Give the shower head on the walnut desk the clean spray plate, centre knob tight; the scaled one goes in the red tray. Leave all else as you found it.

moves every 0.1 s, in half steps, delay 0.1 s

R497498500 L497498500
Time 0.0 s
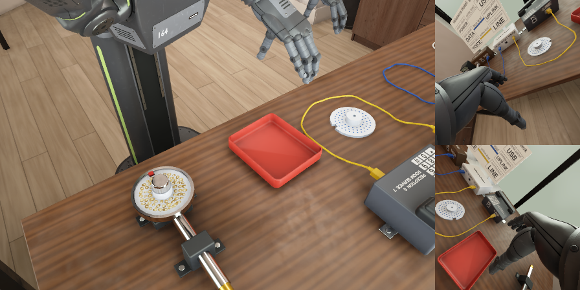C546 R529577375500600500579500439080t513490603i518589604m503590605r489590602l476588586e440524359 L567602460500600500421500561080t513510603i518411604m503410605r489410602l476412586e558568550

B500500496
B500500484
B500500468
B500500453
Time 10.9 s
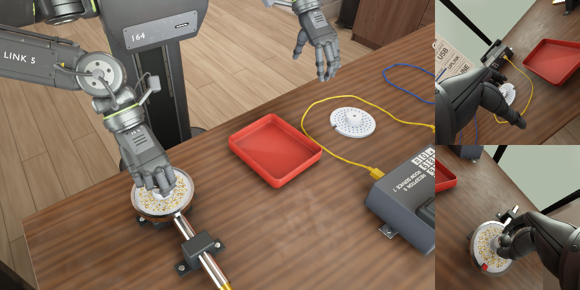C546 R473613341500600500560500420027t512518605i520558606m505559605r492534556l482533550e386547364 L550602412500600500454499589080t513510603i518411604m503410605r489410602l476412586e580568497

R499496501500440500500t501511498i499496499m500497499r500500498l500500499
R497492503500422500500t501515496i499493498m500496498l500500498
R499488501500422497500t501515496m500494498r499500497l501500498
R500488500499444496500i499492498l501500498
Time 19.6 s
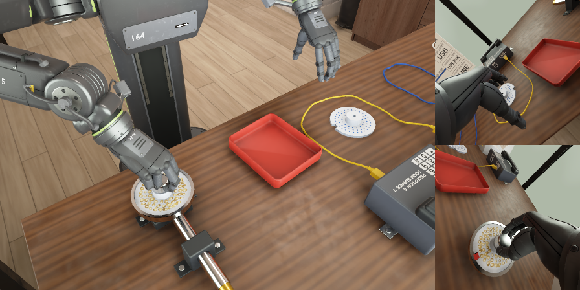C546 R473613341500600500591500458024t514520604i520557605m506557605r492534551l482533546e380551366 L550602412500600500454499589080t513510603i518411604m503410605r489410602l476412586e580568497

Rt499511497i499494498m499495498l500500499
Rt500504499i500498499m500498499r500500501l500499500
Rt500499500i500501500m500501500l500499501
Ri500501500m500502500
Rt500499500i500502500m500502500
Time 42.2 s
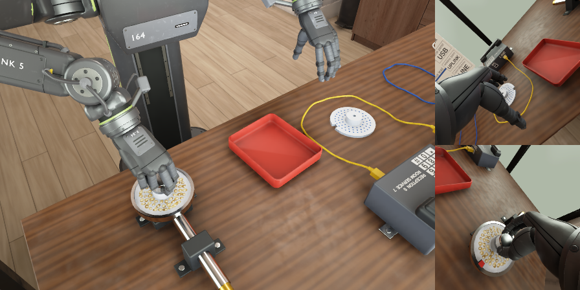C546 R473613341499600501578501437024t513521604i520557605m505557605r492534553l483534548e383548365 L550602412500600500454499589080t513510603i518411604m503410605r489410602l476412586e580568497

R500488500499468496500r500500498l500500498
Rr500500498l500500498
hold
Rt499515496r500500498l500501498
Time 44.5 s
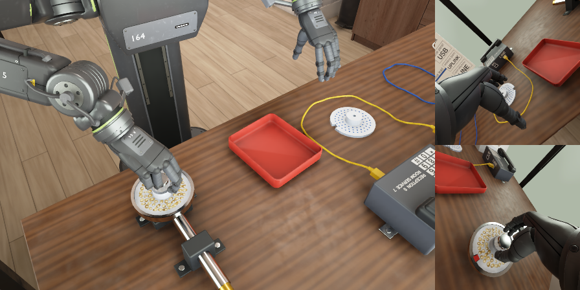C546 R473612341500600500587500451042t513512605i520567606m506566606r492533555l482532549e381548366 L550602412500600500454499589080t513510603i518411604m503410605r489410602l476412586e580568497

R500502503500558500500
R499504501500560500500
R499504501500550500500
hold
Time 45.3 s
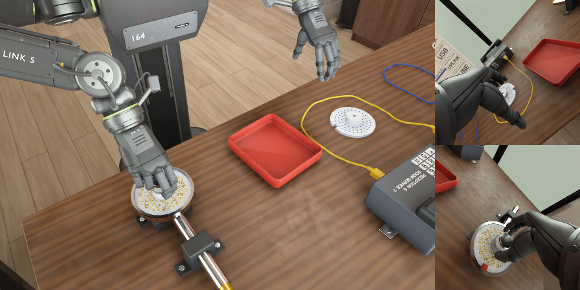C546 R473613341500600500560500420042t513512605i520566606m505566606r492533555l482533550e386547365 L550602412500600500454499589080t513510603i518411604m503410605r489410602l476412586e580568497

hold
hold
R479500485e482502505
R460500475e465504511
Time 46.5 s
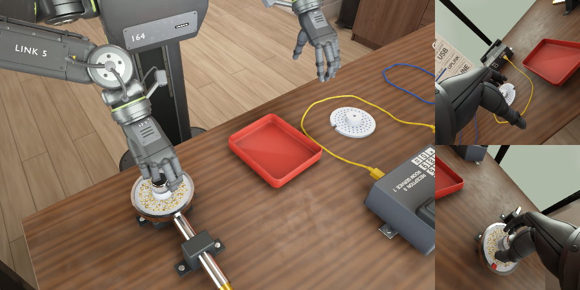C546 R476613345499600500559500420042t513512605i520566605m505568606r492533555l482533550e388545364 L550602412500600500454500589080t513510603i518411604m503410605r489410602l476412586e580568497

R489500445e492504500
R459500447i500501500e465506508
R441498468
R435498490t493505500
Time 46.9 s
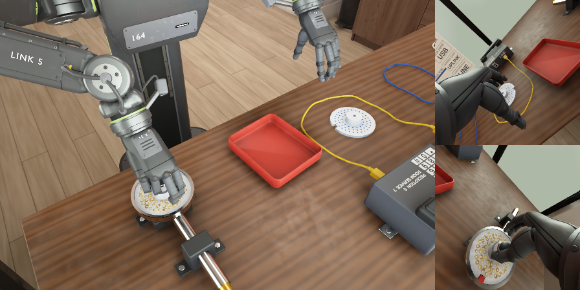C546 R475613337499600500560501420048t519506605i520566605m505566605r492533555l482533550e390546364 L551602412500600500454500589080t513510603i518411604m503410605r489410602l476412586e580568497

R449498521t493508499
R472498546t498503499
R507498559t500501500m500501500
R536498557t501499500
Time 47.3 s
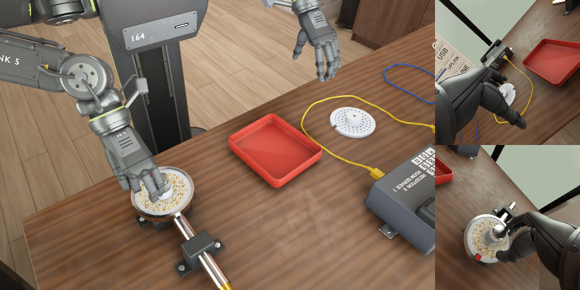C546 R468613340500600500560500420041t511513604i520568605m505566605r492533555l482533550e381547366 L550602412500600500454499589080t513510603i518411604m503410605r489410602l476412586e580568497

R557500539e563484483
R564500514i500491500m500498500e569484483
R548498482m501493499e551492488
R523498456i500499500e527502492
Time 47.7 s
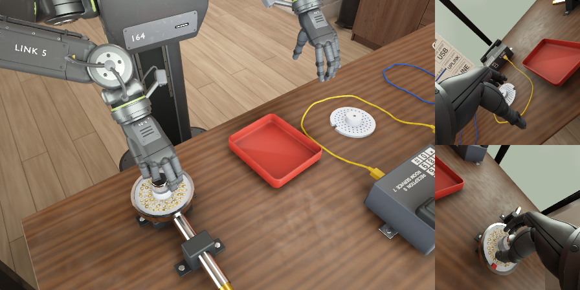C546 R476613345499600500560500420042t512512604i520566605m505568605r492533555l482533550e388545364 L550602412500600500454500589080t513510603i518411604m503410605r489410602l476412586e580568497

R489500445i500501500m500499500e492506500
R461500448e466510506
R441498468e446512512
R436498486t494505500e438512515
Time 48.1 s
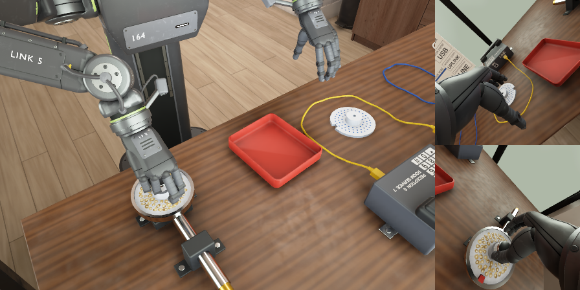C546 R475613338499600500560501420048t518506604i520566605m505566605r492533555l482533550e390546364 L551602412500600500454500589080t513510603i518411604m503410605r489410602l476412586e580568497

R452500498t496507500e454508514
Rt499502500
R489498506500500500500
R497498503t501500500
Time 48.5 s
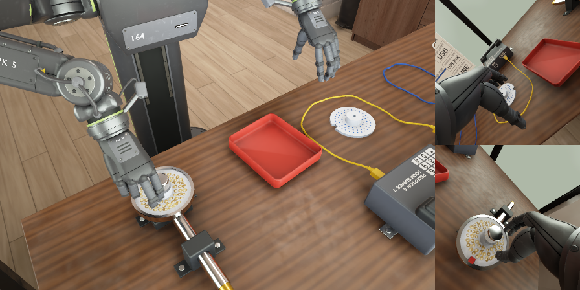C546 R468613336500600500560500420041t512512604i520566605m505566605r492533555l482533550e382547366 L550602412500600500454499589080t513510603i518411604m503410605r489410602l476412586e580568497

hold
hold
R519500518500498500500t500505500i500495500m500495500
R536500532500496500500
R536500532500498500500t500505500i500495500m500495500
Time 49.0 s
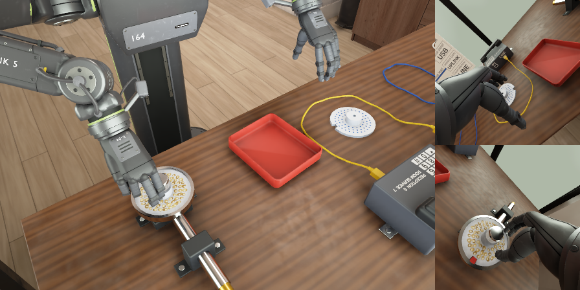C546 R469613338500600500560500420036t513515604i520564605m505564605r492533555l482533550e382547366 L550602412500600500454500589080t513510603i518411604m503410605r489410602l476412586e580568497

R522500521500502500500t500504500i500495500m500495500
Rt500504500i500496500m500495500
R500498503t500504500i500495500m500495500
Rt500499500i500498500m500497500
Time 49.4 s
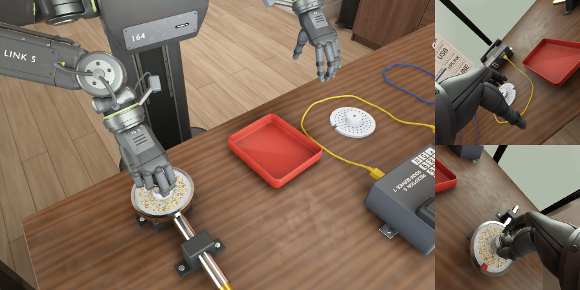C546 R473613341499600500560500420027t513519605i520559605m505558605r492533555l482533550e386546365 L550602412500600500454499589080t513510603i518411604m503410605r489410602l476412586e580568497

R499498501500494500500t500505499m500498499l500500499
R499498501500470500500t501511498i499496499m500495498r500500498l500500498
R499498501500440500500t501516496i499494498m500494497e476502507
R499494501499422499500m500493497r500500497l501500498e469514506
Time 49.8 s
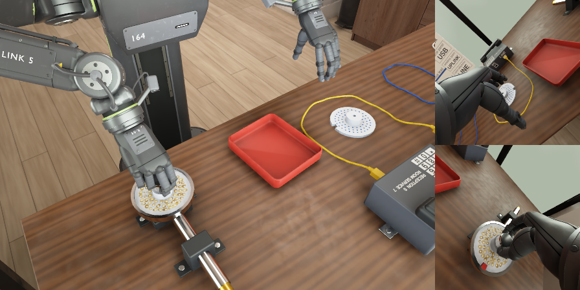C546 R473613341499600500566501425025t513520604i520558605m505557605r492533554l482533549e386547365 L550602412500600500454499589080t513510603i518411604m503410605r489410602l476412586e580568497

R500490500500422497500t501515496i499492498m500491497l501500498e472524503
R499490499500444497500r500500498
R499492499r500500498l500500498
Rr500500498l500500498
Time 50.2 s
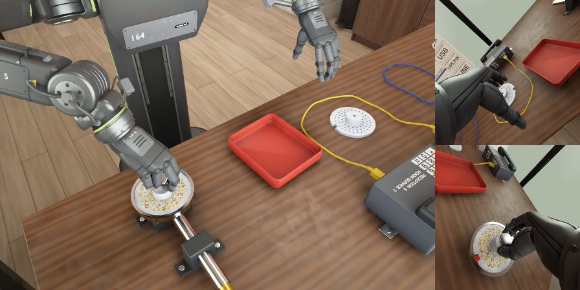C546 R473612341500600500590501455024t513521604i520557605m505557605r492533551l483533547e381549366 L550602412500600500454499589080t513510603i518411604m503410605r489410602l476412586e580568497

hold
Rr500501498l500500498
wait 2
Li501500500r500507501l500501501
Rr499501499l500501499 Lm501500500r500532497l501517506
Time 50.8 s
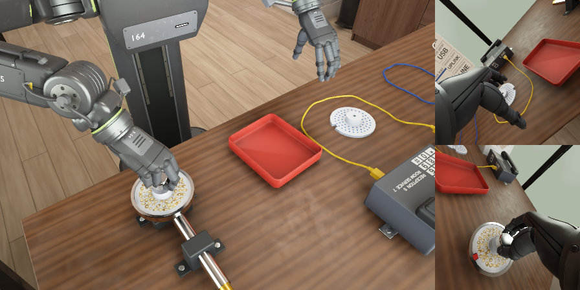C546 R473612341500600500591500458024t513520604i520557605m505557605r492534548l482533544e380550366 L550602412500600500454499589080t513510603i518411604m503410605r489410602l476412586e580568497

Li502500500m502500500r501553476l505544499
Lr502546460l506552476
Lr501522459l504534460
Ll501511470
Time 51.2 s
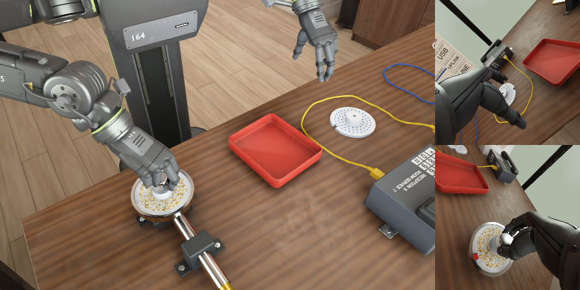C546 R473612341500600500591500458024t513520604i520557605m505557605r491535548l482534543e380550366 L550602412500600500454499589080t513510603i520411604m505410605r491463580l481456584e580568497

Ll500499486
Rr500501499l500501500 Ll500500495
R499490501 L491498494t500495501i500508501m500505500r500500499
R497472500e499498501 L480498483l501500498e505484469
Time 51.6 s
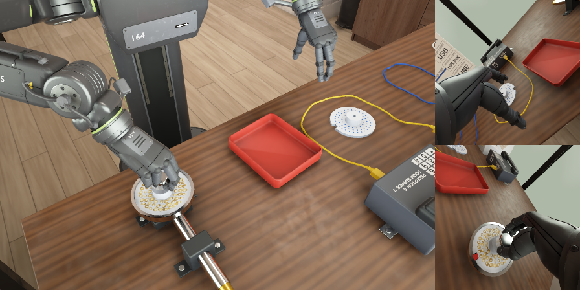C546 R473612341500600500591500458024t513520604i520557605m505557605r491535547l482534543e380550366 L550602412500600500454499589080t513511603i520411604m505410605r491467556l482467552e580568497

R483460486500506500500e485490510 L460500464500502500500t500495501m500505500e512468436
R457456461500516500500e468492516 L438500440t500495500m500505500e510450398
R428460436500528500500e452498523 L418500421500504500500t500485502i500506501m500506500r500500499l500500499e502436363
R407470415500538500500e445508525 L399498406500504500500t500498500i500501500m500502500e487420338
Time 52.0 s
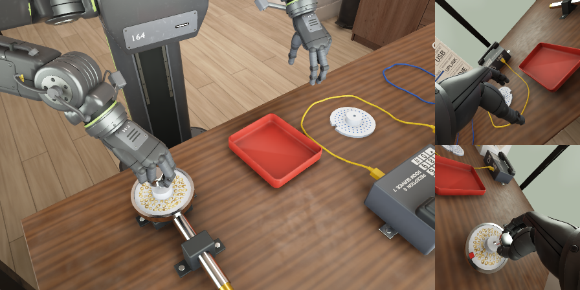C546 R471607339500600500589500455024t513520604i520557605m505557605r491536547l482535543e378549367 L545603407499600501455499589073t513504604i520419605m505417605r491467556l482467550e581564488

R398476407500542500500e447512526 L389498396499506499500i500499500e465402327
R398480407500542500500e455514523 L384498393m500499500e438388326
R409484418500536500500e465512519 L384500390499504499500r500500501l500500501e412380335
R428486436499528501500 L385500392500504500500e390382349
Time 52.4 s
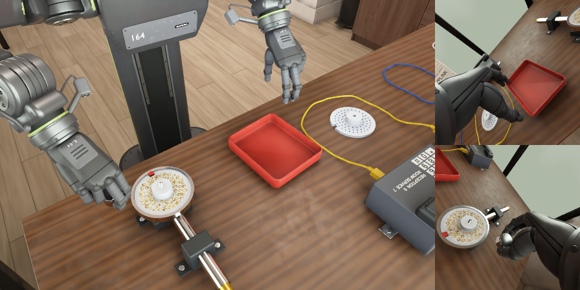C546 R455602325500600501578500437024t513520604i520557605m505557605r491536547l482535543e370550372 L528603391500600501457499591069t513501605i520420606m505419605r491467555l482467550e576550461

R453490457499520501500 L385500392499506501500e383414362
R474494478 L385498392e386452373
L384498390497506500500e390488380
L384500390e391508389
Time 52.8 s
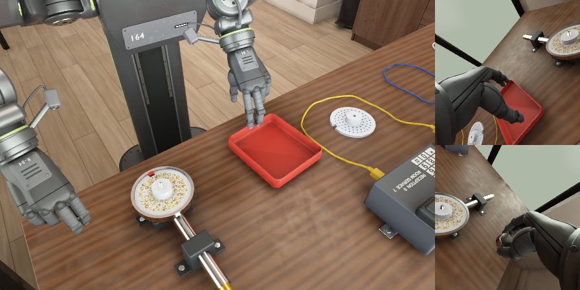C546 R445601316500600501569500428024t513520604i520557605m505557605r491536547l482535543e366552374 L509603374500600501460499591070t513502605i520419606m505419605r491467556l482467550e558534438

L382500389499506501500e388520397
L381500390497506503500
L385500394497506503500e394546417
L392500401e405574422
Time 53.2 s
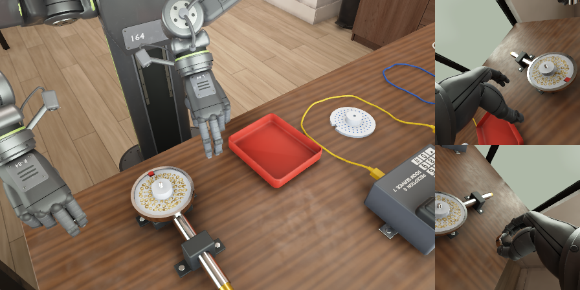C546 R445601316500600500568500427024t513520604i520557605m505557605r491536547l482535543e366552374 L490603356501600502462499592070t513502605i520419606m505419605r491467556l482467551e539536422

L414510422497504503500e428588436
L441522446497504503500e455590454
L468528472e477568472
L486520489e491544486
